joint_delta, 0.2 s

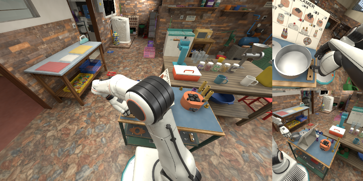R joints -52 26 97 -58 115 129, 413 281 110, 12 -11 -99, -28 -96 7, 38, tips 21 37 177, 33 96 178, 9 96 178, -14 57 94, -31 55 85. Torso joints 420. Base. Camera 22 169 729, 70 9 -71, 13 -99 0

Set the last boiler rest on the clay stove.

R498513491521489515499t500500500i500499500m500500500r500500500l500500500 B500500500
